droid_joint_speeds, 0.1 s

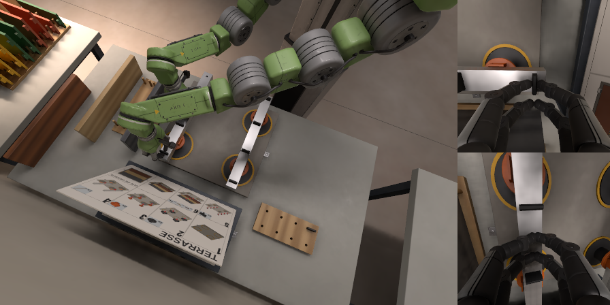R joints -4 -16 62 59 137 140 13, 457 -125 918, -10 18 -98, -48 85 21, 0, tips 19 -2 144, 18 7 146, -18 6 145, -18 -3 145. L joints -24 55 8 22 32 -102 -95, 635 -46 923, 0 0 -100, 87 49 0, 7, tips 19 12 146, 18 -11 146, -18 -6 146, -18 8 146. Torso joints 791. Base. Camera 634 304 1691, -25 -23 -94, -79 61 6

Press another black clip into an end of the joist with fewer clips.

[0.00, -0.01, 0.00, 0.01, 0.00, 0.00, 0.00, 1.00, 0.000, 0.000, 0.000, 0.000, 0.000, 0.000, 0.000, 0.000, 0.000, 0.000, 0.000, 0.000, 0.04, -0.61, 0.88, 0.25, 0.34, -0.71, 0.30, 0.86, 0.000, 0.035, -0.001, 0.000, -0.024, -0.002, 0.000, -0.043, -0.002, 0.000, 0.033, -0.002, 0.000, 0.000, 0.000, 0.00]
